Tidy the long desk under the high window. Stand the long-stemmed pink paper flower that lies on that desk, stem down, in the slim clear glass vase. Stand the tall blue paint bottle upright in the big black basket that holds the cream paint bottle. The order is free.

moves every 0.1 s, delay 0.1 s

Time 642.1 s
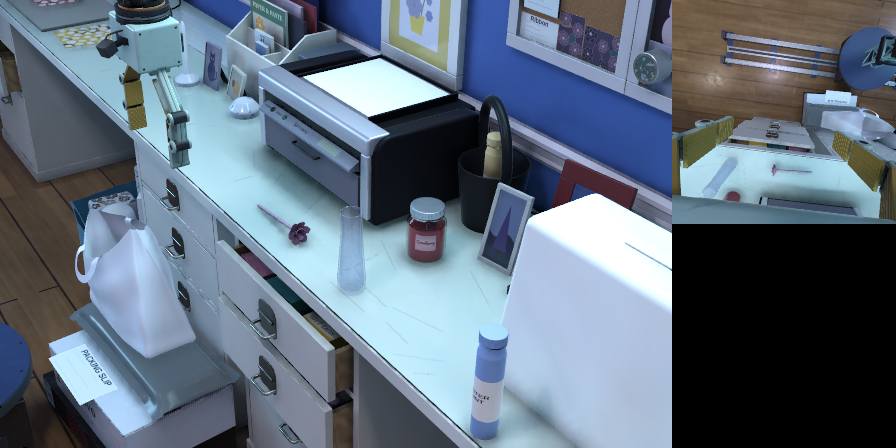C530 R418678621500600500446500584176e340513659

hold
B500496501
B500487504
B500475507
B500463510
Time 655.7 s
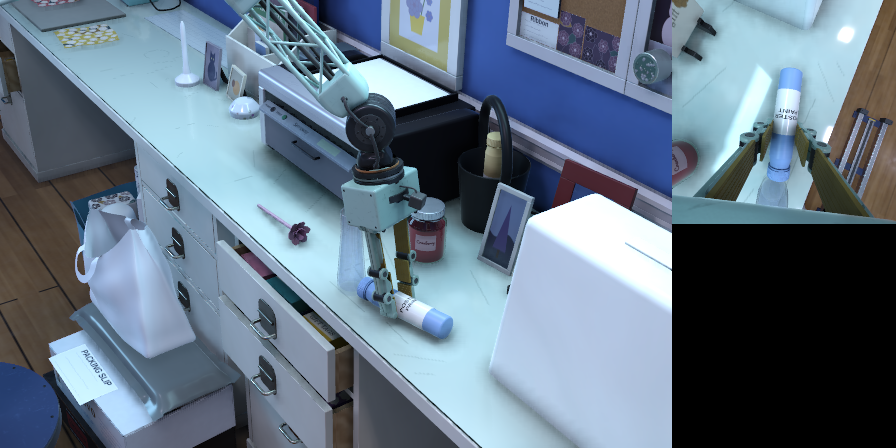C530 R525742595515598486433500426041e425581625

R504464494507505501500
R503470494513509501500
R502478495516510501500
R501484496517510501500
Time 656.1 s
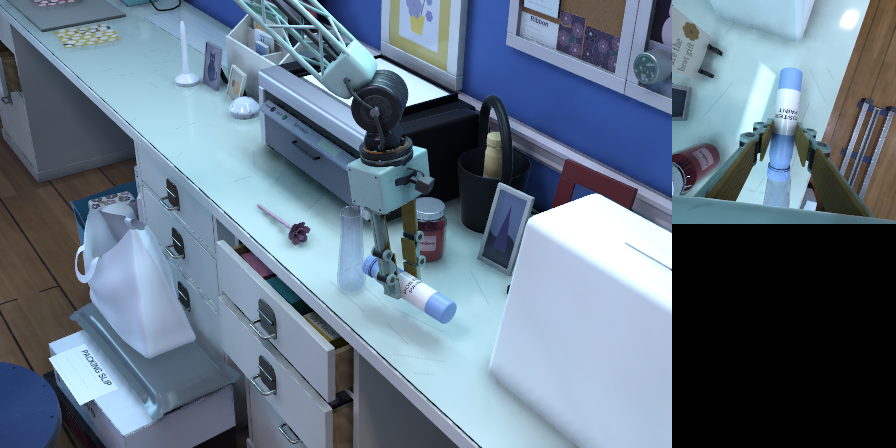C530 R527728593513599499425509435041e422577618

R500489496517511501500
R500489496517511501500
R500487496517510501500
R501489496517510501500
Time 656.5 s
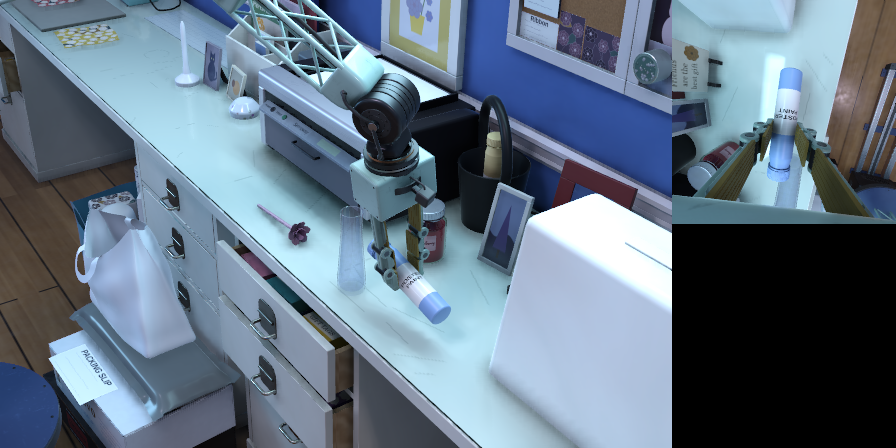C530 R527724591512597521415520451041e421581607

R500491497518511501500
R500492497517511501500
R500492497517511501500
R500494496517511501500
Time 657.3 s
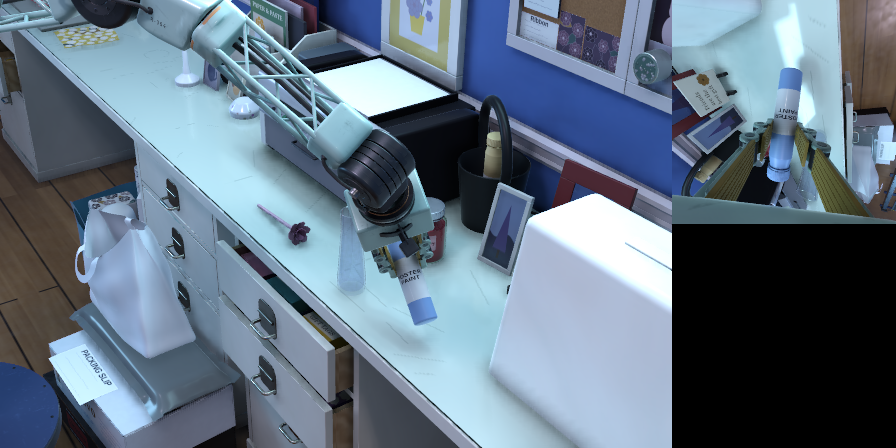C530 R527718589521578559405530494041e417596586

R501498497517511501500
R500500497517511501500
R500499497517510501500
R500500496517511501500
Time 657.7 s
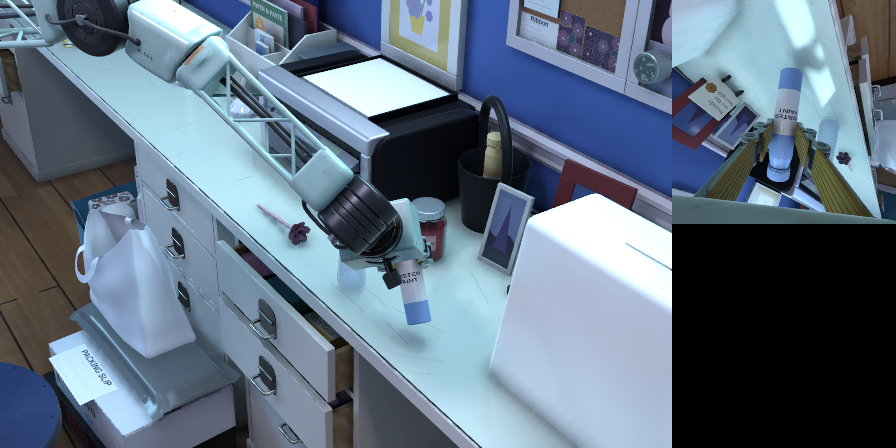C530 R528718588530563572405527516041e415604578

R501500497517511501500
R501500497517511501500
R501500496517511501500
R500499497517510501500
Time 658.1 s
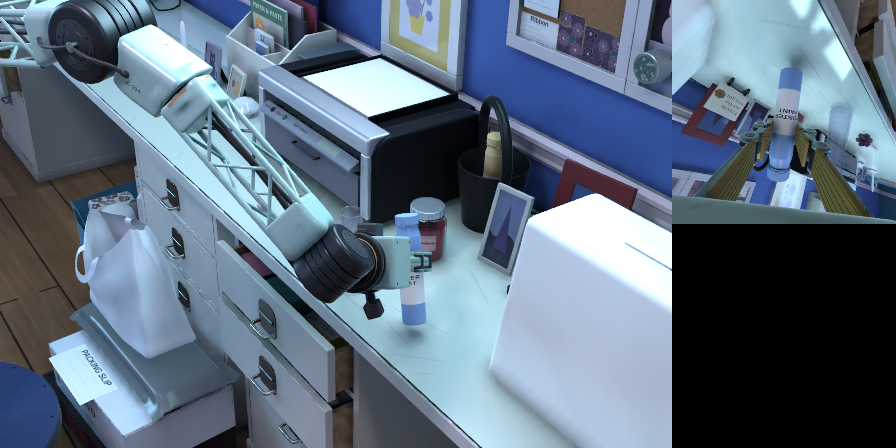C530 R528718587541545579409518537041e412611571

R500500498516510501500
R501500497516510501500
R501499497514509502500
R501500497512508501500
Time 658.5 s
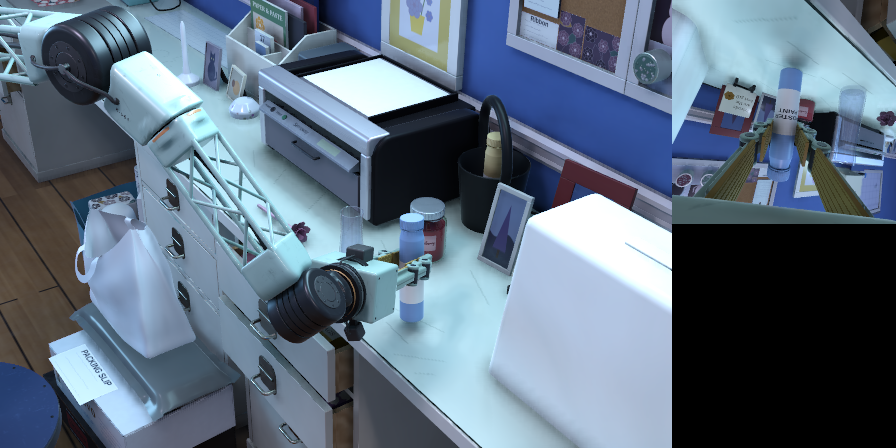C530 R529718586553526580416504554041e411617567

R500500499509505501500
R500500499505503500500
hold
hold
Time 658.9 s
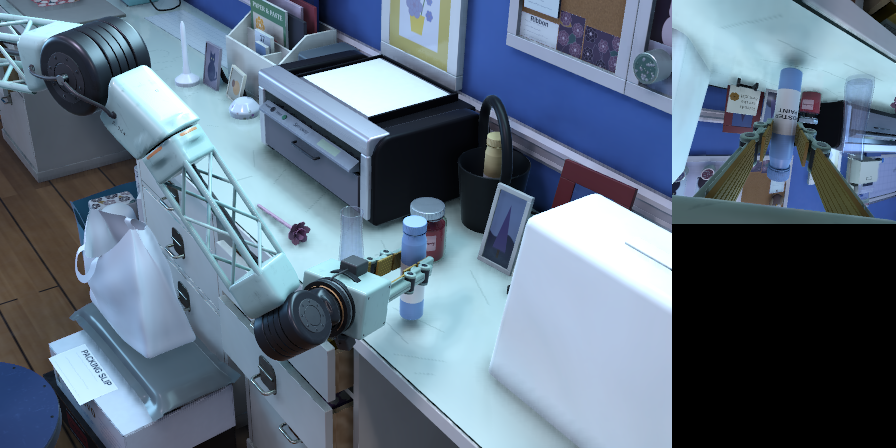C530 R529718585557521580419500558041e410619566

R500505500
R500510500
R500513500501500500500
R499512500501501500500
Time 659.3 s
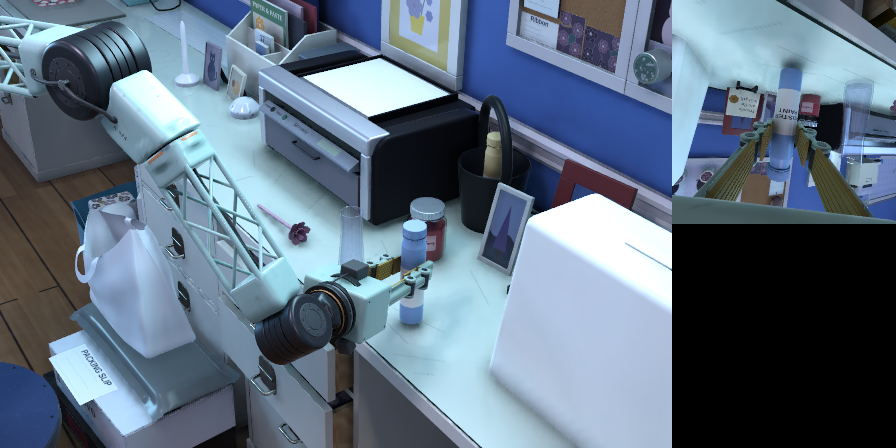C530 R529722585556521580418500557041e411623566

hold
R500502500500500500532
hold
R500502500
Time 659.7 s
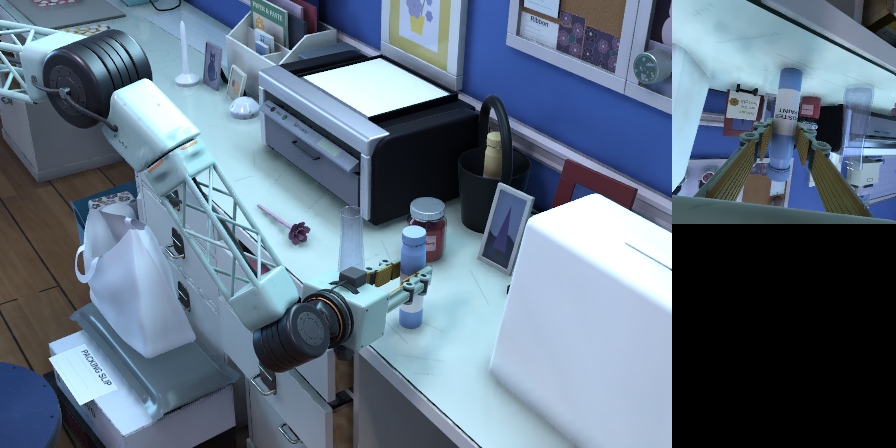C530 R529724585557521580418500558046e411624565

hold
hold
hold
R500499500499500500500
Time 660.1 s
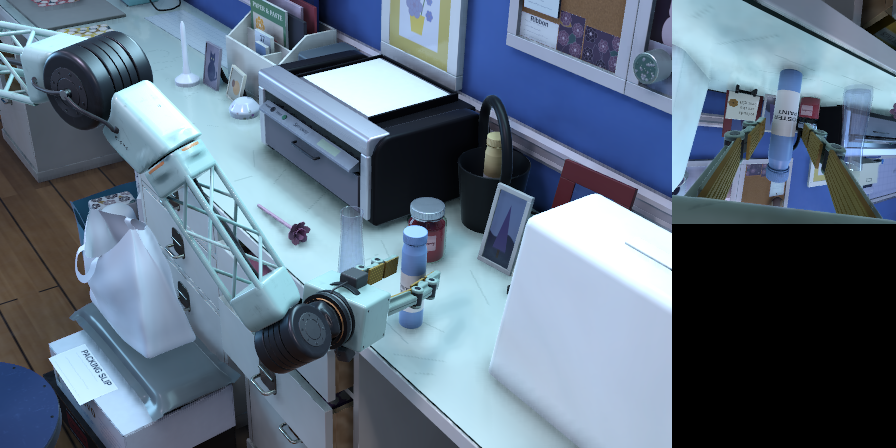C530 R529724585557521580418500558074e411624565

R500495499496498502500
R500489499492495504500
R500484498488492507500
R500482498486491508500
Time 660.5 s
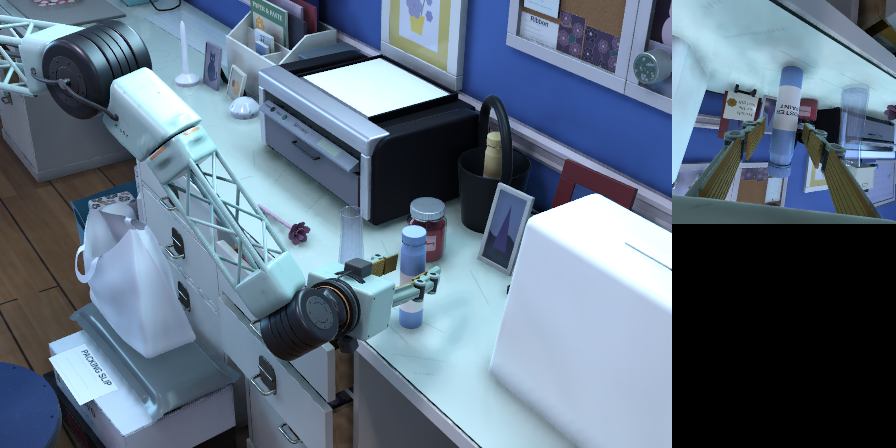C530 R529720585550531581415501552074e411618567

R501480498485490508500
R500481499484490508500
R501481499484491508500
R501481498484491507500
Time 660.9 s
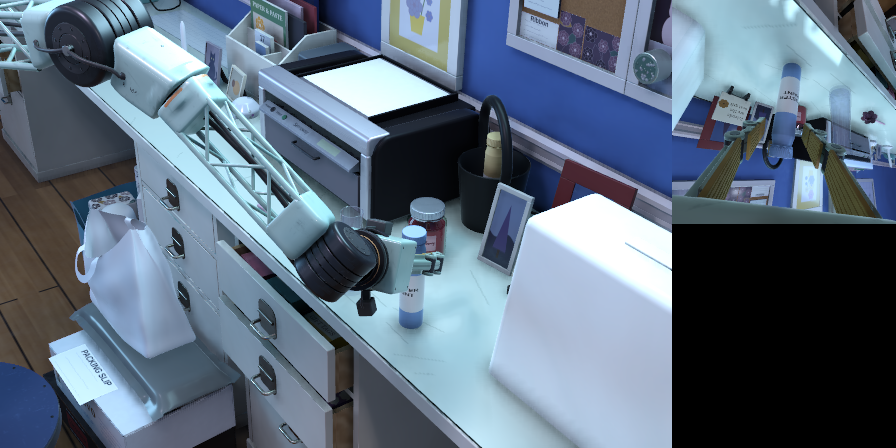C530 R529711584534554577408501540074e413608572

R502483499484490506500
R501484501484490506500
R501485501483490505500
R502485501483490504500
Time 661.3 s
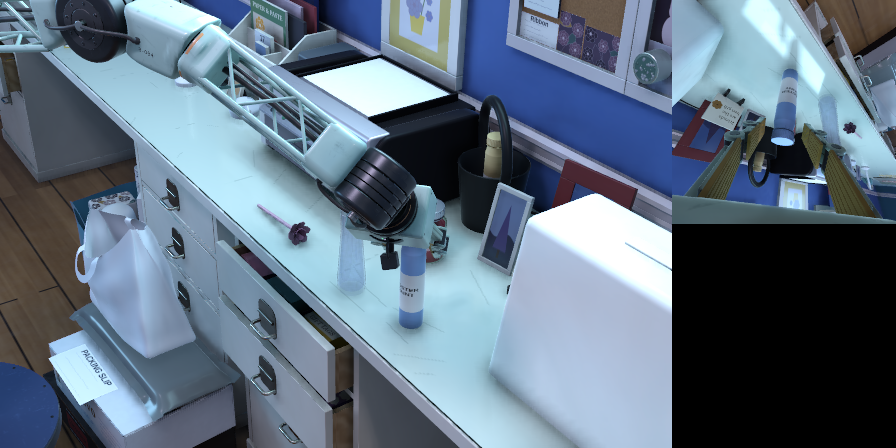C530 R529704583518573566403501526074e416602581

R502486502483491504500
R501489503483491504500
R501490504483490503500
R502491503483490502500
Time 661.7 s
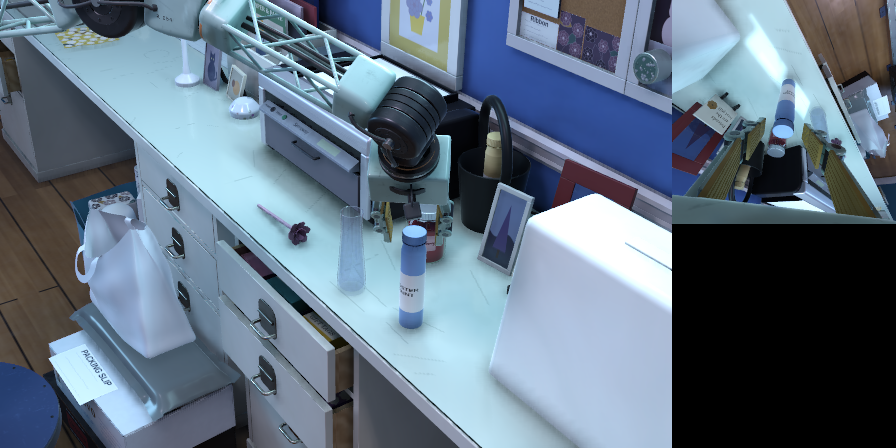C530 R530698584507588548401502512074e420596591

R501493504482490502500
R500494505482490501500
R501494506482490501500
R500495505482490500500
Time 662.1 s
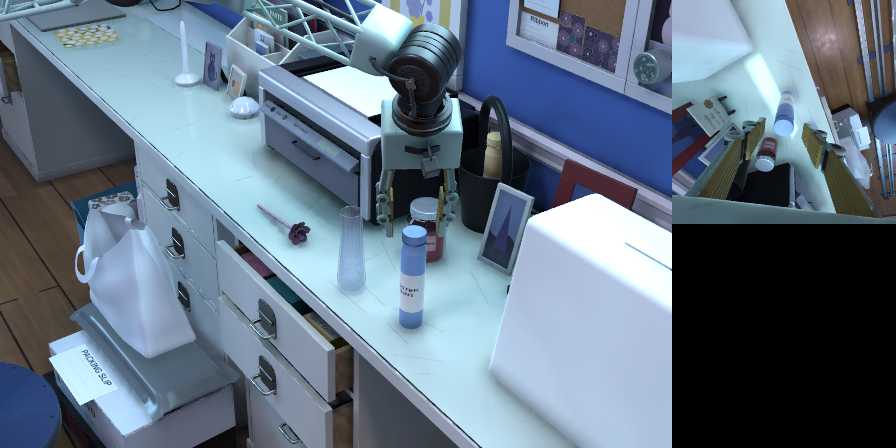C530 R530695585501597525400502497074e422587603

R500497507482490499500
R498498507482491499500
R498499507482491498500
R498500508482490497488
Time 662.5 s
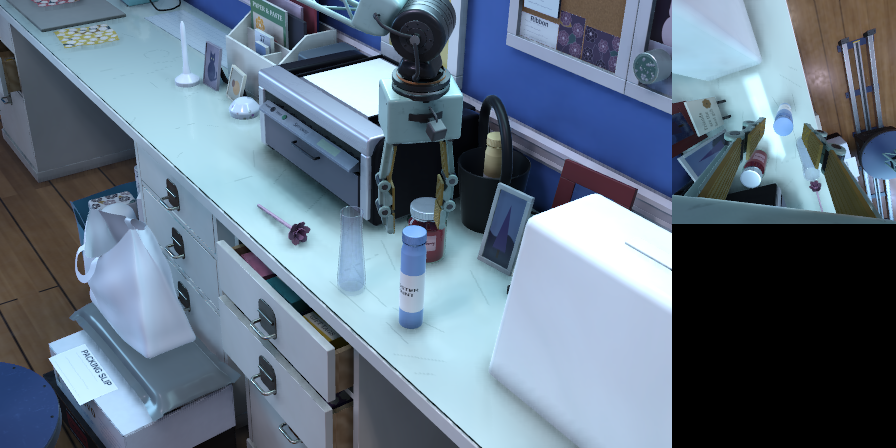C530 R530694587501600501402501482074e421574617

R497499508482490496500
R496500509482491496500
R495501509482491496500
R495501510483490495500
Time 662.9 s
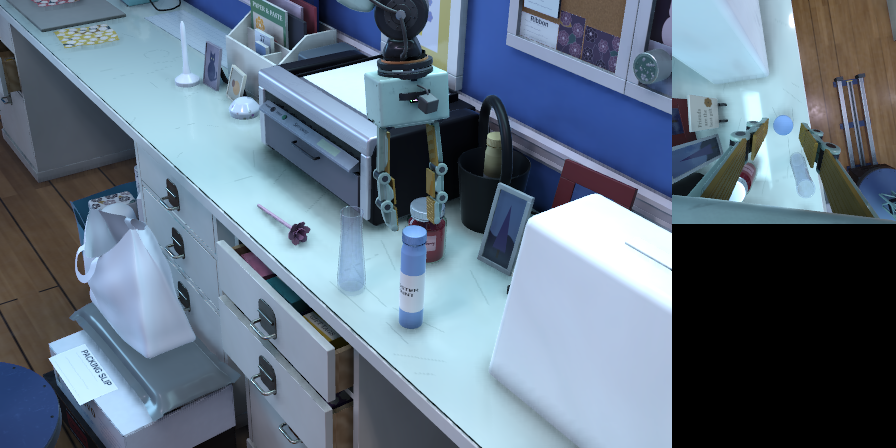C530 R529694590510597476405502468062e417560630

R494501510484490495500
R493501510485491495500
R495502508487493496500
R496502506491495498500
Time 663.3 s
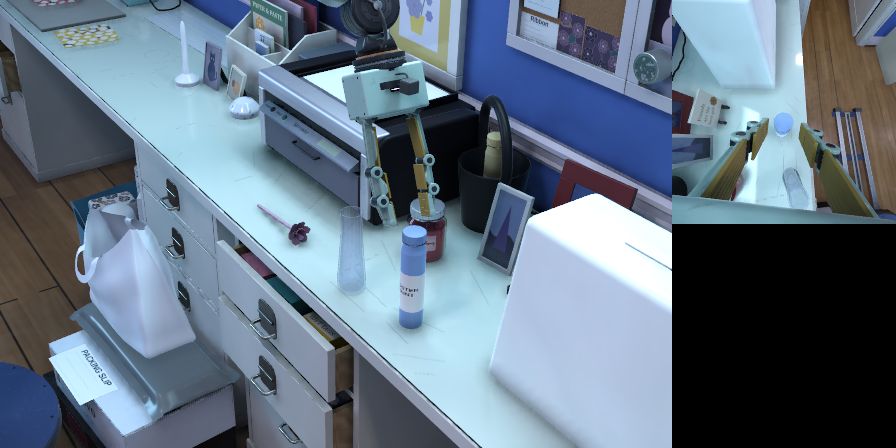C530 R527694594522588459410501455062e413551640

R498502503496498499500
hold
hold
hold
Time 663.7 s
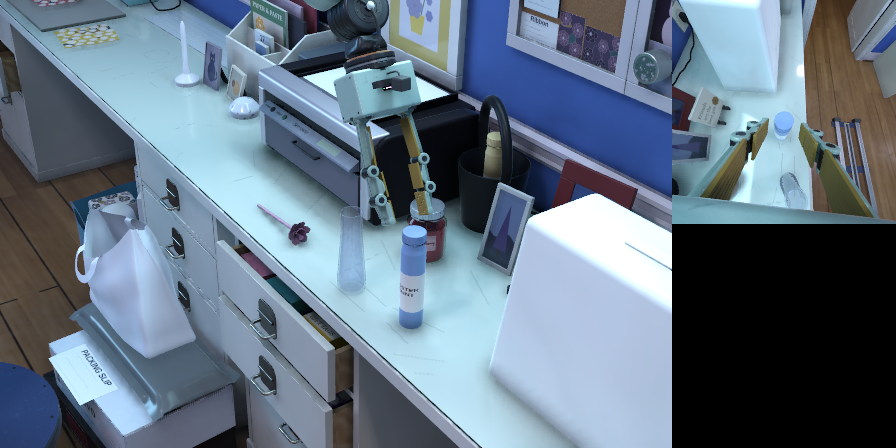C530 R527695595523587456411500454062e413550642

hold
R503510497500500500495
R505519493
R506523491
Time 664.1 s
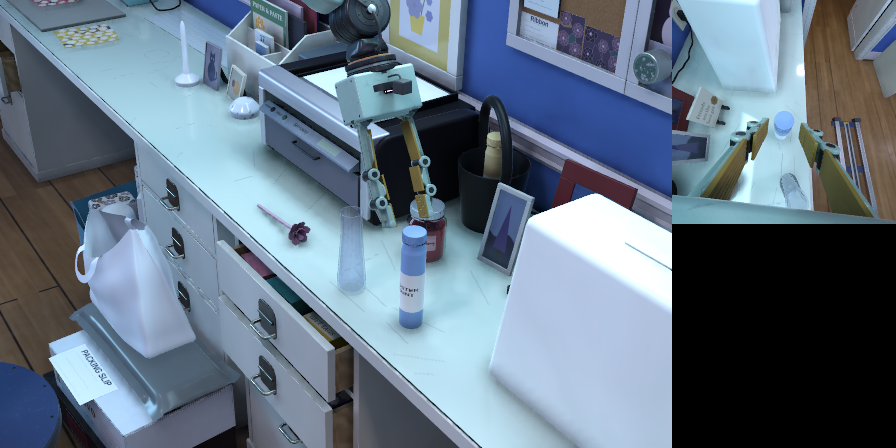C530 R528699593523587456411500454057e415554641

R504517492
R503509495
hold
R500500500
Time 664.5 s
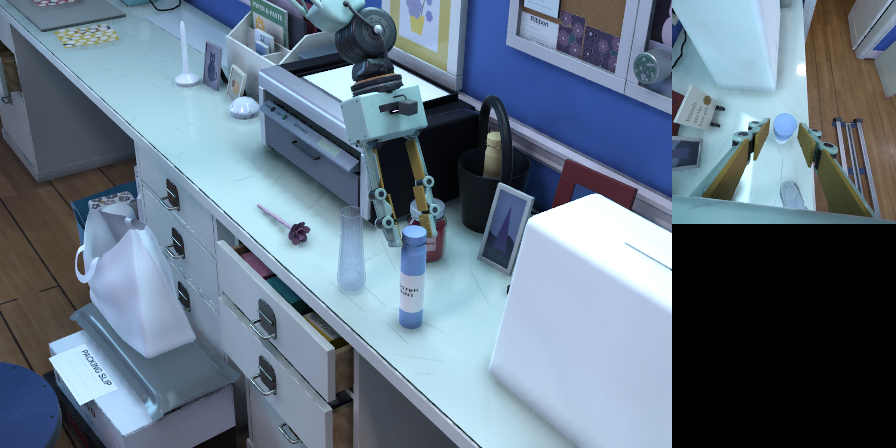C530 R529703591523587456411500454057e417558639

R500500501500500500477
hold
R500500500
hold
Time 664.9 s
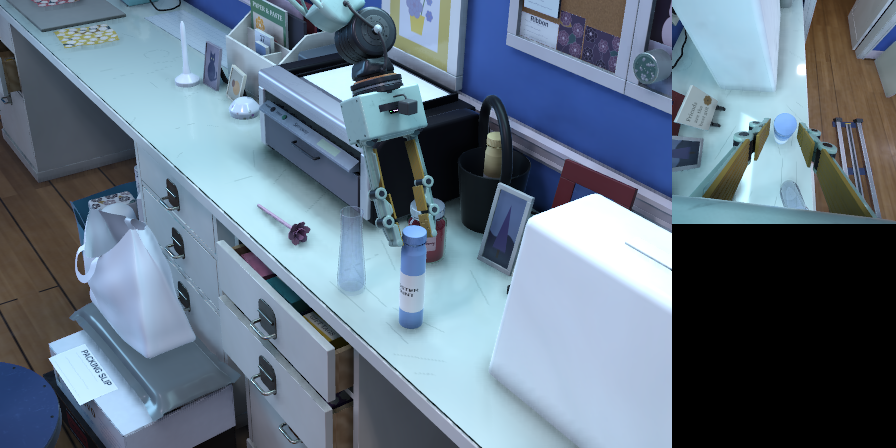C530 R529703591523587456411500454042e417558639

hold
hold
hold
hold
R500487501500499500500
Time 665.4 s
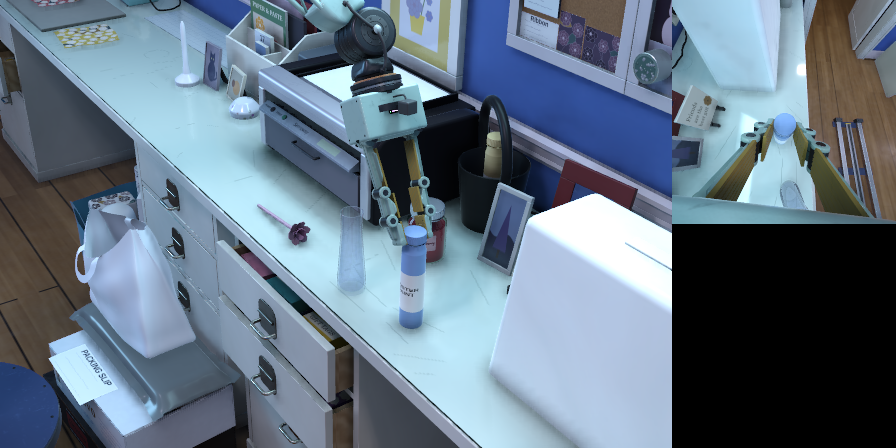C530 R529703591523587456411500454039e417558639

R500472503500498500500
R500456504500498500500
R501448505500497499500
R501446507500497499500
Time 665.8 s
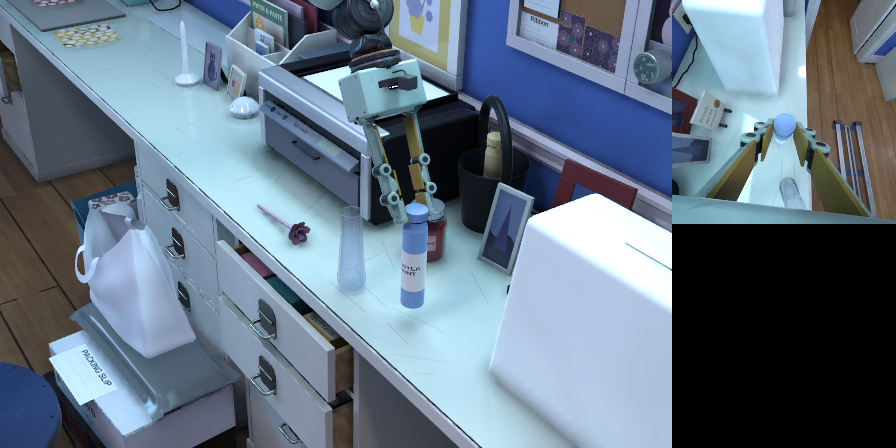C530 R529687593525587457413501451039e411547640

R502446512499496499500
R504454522499493498500
R505461532499490497500
R507472542499488497500
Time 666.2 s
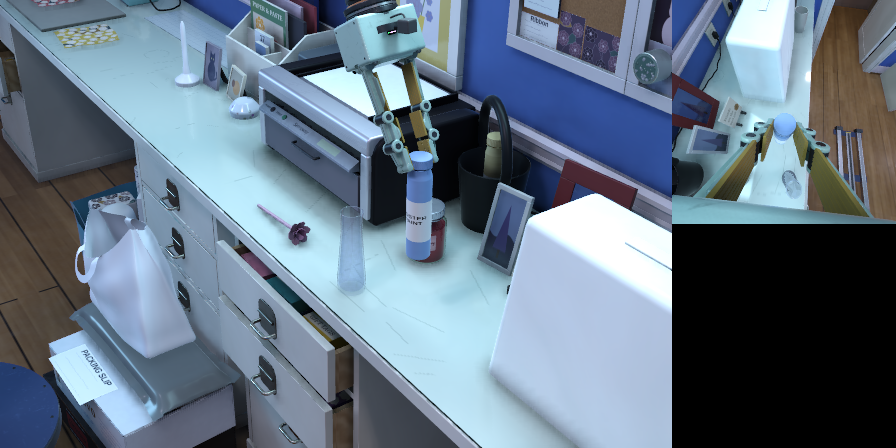C530 R531667602533585459419503441039e402535645

R508484549500487497500
R509493552500486497500
R508495553500486496500
R509496553501486497500
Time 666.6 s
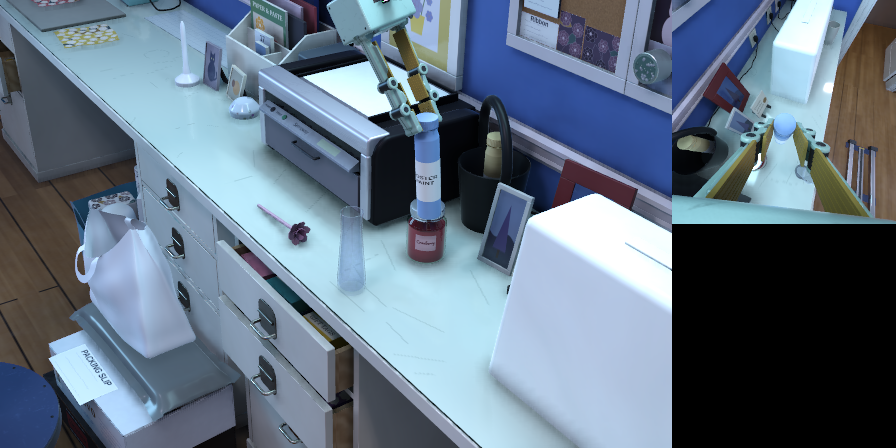C530 R535662624545583466433506426039e397529654

R508498553501485497500
R508498552501485497500
R508497553501485496500
R511498553500486497500
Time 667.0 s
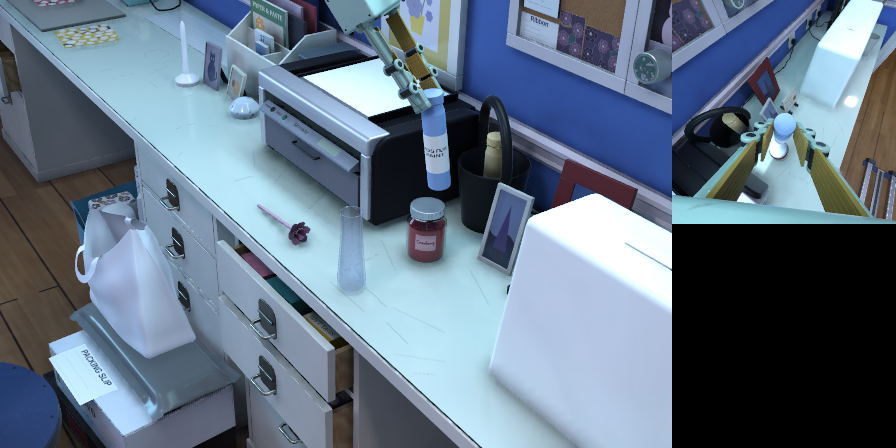C530 R538661647555580477451509413039e395526662

R515499552500487497500
R520502549501489497500
R525504546501491497500
R530506542501493497500
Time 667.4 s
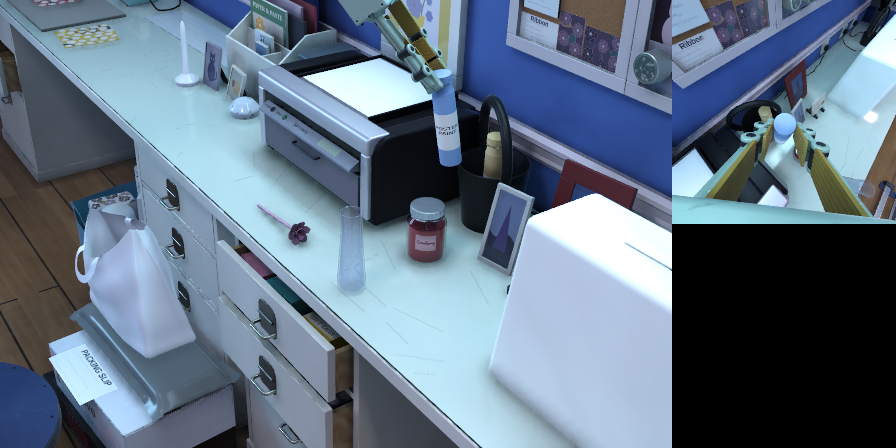C530 R546662669561578486466510407039e398530670

R533508538501494498500
R528505529500495497500
R520503519
R510500510
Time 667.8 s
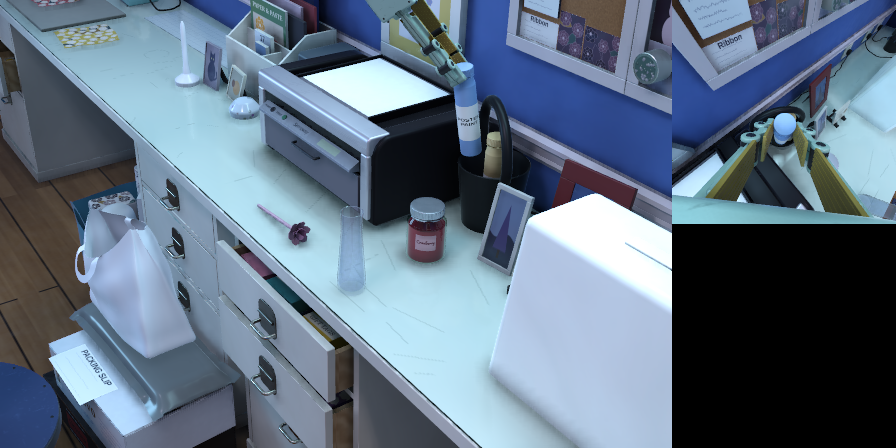C530 R558665683562578490472510405039e405539676

R504499502
R500499498501499499500
hold
hold
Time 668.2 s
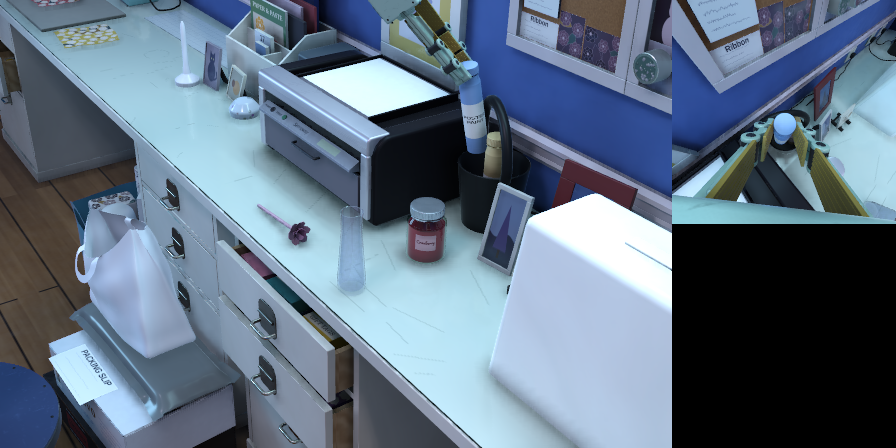C530 R559665683564577491473512404039e405540675

R501514500500501499500
R503529500501501498500
R507541499
R507542499
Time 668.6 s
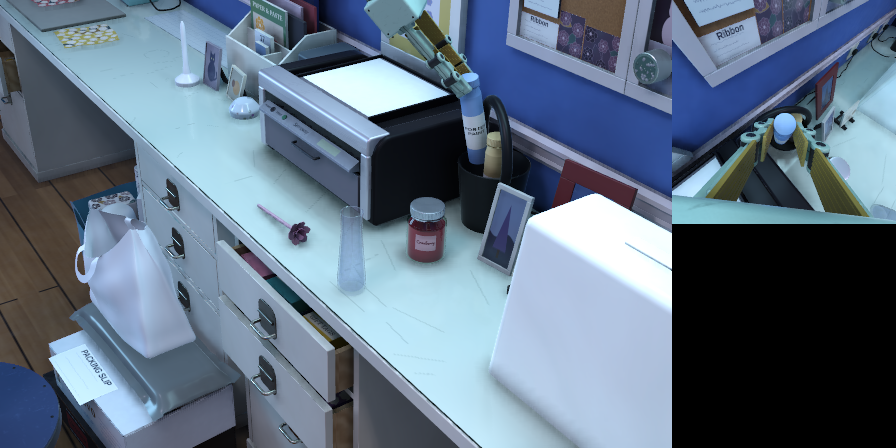C530 R560676683565576491472513405039e409546676

R508541500500499502500
R510539499499499505500
R511532499499500506500
R511526500498500506500
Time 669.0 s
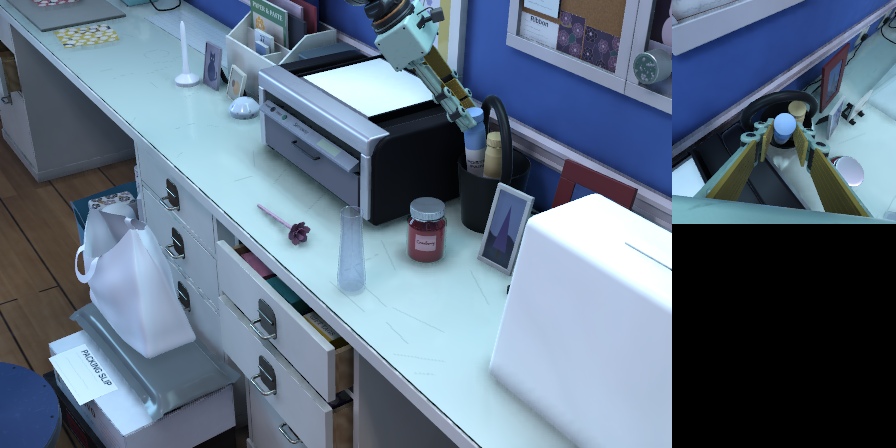C530 R565695683557582491472509404039e418559676

R509519500497500505500
R508514501498500504500
R507511501498500503500
R505510500498500503500
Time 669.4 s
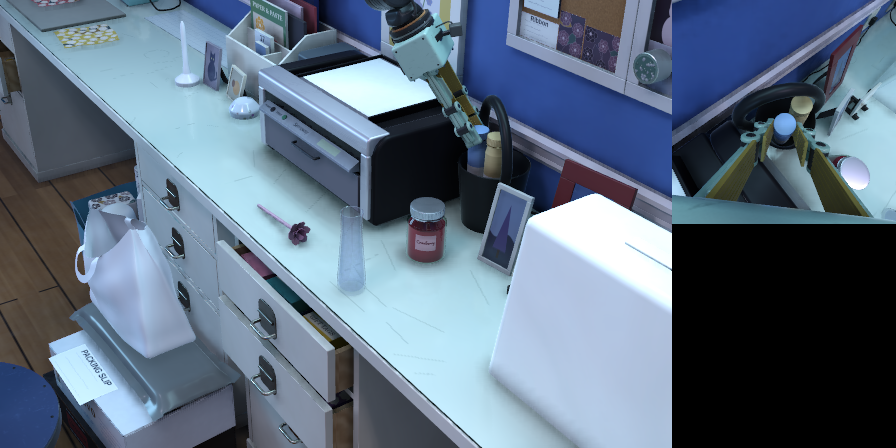C530 R568701683550585488471503404039e423571678

R503505500498500501500
hold
hold
R500500500
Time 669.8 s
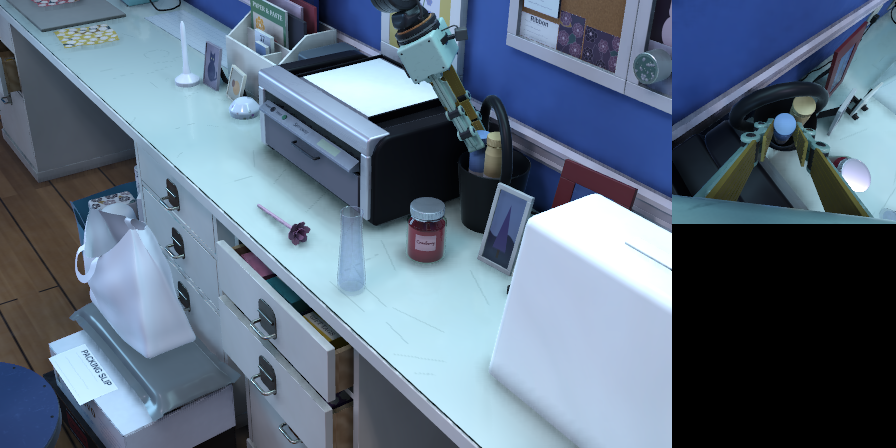C530 R569702683550586486471501404039e424573679

R500501500500500500510
R500501500500500500508
hold
hold
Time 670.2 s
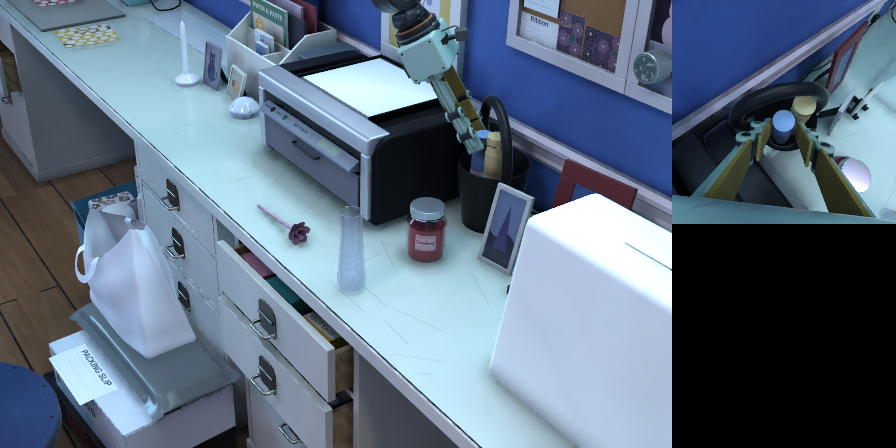C530 R569702683550586487471501404047e424573679

R499498500
R494489501
R487479502
R479472498
